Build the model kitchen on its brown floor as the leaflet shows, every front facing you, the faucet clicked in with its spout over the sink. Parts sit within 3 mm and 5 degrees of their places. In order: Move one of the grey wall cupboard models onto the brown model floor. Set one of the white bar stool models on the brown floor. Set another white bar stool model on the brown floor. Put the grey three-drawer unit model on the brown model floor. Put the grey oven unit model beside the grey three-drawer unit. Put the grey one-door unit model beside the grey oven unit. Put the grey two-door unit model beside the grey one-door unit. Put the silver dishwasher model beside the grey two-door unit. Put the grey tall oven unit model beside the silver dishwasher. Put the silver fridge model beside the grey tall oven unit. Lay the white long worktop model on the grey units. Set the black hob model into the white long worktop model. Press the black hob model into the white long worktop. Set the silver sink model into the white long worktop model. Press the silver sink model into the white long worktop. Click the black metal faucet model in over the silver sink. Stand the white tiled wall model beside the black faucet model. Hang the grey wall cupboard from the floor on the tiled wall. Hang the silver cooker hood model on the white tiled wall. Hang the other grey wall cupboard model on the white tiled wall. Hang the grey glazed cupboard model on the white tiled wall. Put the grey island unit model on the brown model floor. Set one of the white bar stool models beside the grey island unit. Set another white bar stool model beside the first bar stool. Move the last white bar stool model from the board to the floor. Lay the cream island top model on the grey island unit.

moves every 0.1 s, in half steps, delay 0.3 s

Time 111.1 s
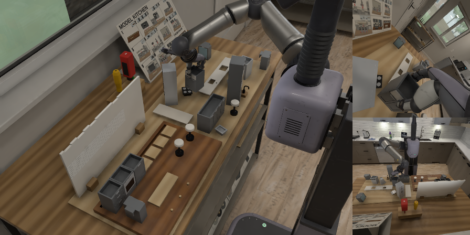C543 R511706530499600501560500580049t513509604i520571605m506571605r492536547e565636528

R458486352500424500500e446480449
R448496358499424498500e439488444
R437498362499424498500e438494440
R429498367497424500500e438500437
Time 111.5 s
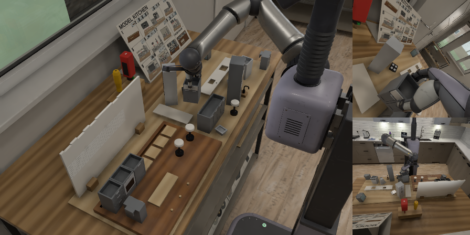C543 R507700504499600501519499598049t513509604i520571605m506571605r492536547e561629522

R418500370498424501500e441504434
R408500373498424501500e443510433
R401500377498424501500e445516432
R396510381498424501500e446528433
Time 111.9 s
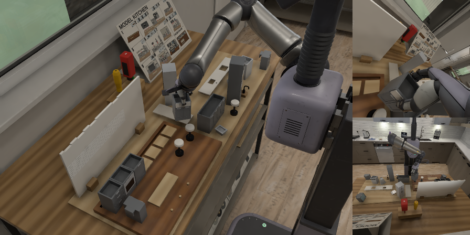C543 R496700480500600500473500596049t513509604i520571605m506571605r492536547e550627511

R394524388498426501500e447540435
R403550401498434501500t500514498e450554438
R416570417498446501500e455564444
R441574443500462503500e465562459
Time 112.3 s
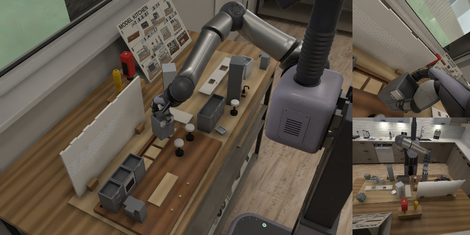C543 R479701459500600500433501574049t513509604i520571605m506571605r492536547e540630499

R463564466500476503500
R483540486
R493520495498496501500
hold
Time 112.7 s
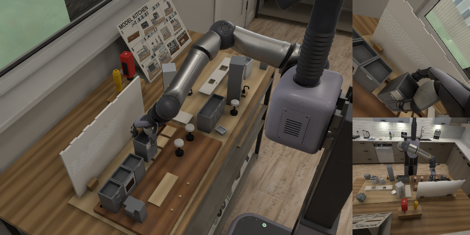C543 R464714445501600500413501549049t513509604i520571605m506571605r492536547e531642488

hold
hold
hold
hold
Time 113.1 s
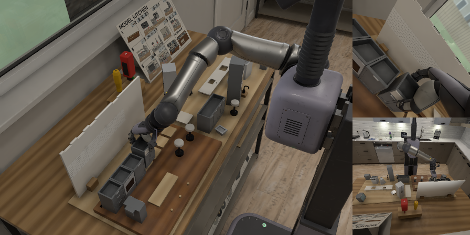C543 R463716444500600499412501547049t513509604i520571605m506571605r492536547e530643487

hold
R501498502
hold
hold
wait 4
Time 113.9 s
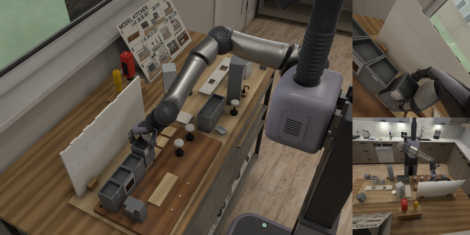C543 R463717445500600499412501548049t513509604i520571605m506571605r492536547e530643488

R500502494503500500500
R499504490
R498508486
R498508488502500499500
R499508493502500499500
R502508496
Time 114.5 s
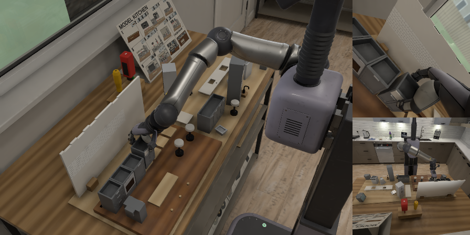C543 R463717444500600500412500548049t513509604i520571605m506571605r492536547e530644487

R502508499
R502508499
R500508500
R502508499
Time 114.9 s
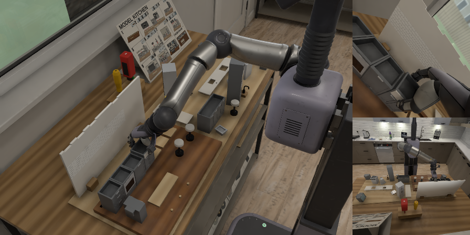C543 R463719443501600501412500548049t513509604i520571605m506571605r492536547e529645485

R500506500
hold
R500502500
R502504499
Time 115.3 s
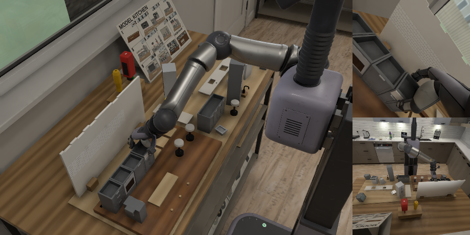C543 R463721443501600501412500548049t513509604i520571605m506571605r492536547e529646484

hold
hold
hold
hold
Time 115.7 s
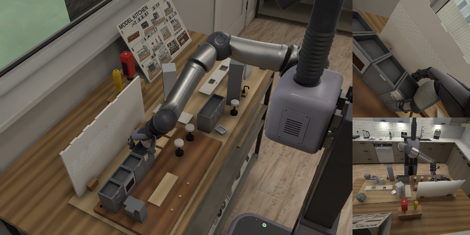C543 R462722443501600501412500548049t513509604i520571605m506571605r492536547e529646484

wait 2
Rt500507499i500497500m499496499
Rt500499500i500499500m500499500
Rt500499500i500502500m500502500
Rt500498500i500503500m500503500
R502500499t500497500i500504500m500504500
Rt500493500i500506500m500506500r500499502
Rt500494500i500504500m500504500r500499504
Ri500502500m500502500r500498506
Rt500499500r500499505
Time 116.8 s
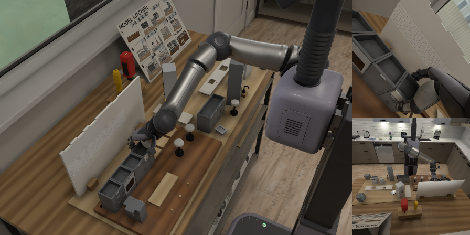C543 R463722443501600501412500548057t513506604i520575605m505575605r492536547e529647484

Rr500499505
Rr500500503
hold
hold
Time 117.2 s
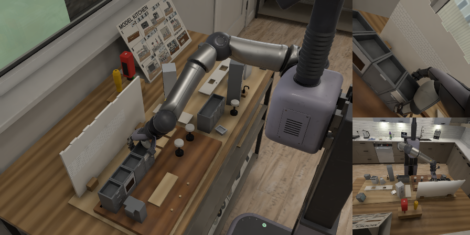C543 R462722443501600501412500548064t512501604i520578605m505578605r492534553e529647484

R502478499
R502458499
R500442500
R501444502e508474509
R501460502
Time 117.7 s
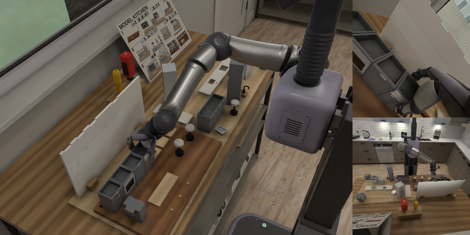C543 R462721443501600501412500548064t512501604i520578605m505578605r492534555e529646484

hold
hold
hold
hold
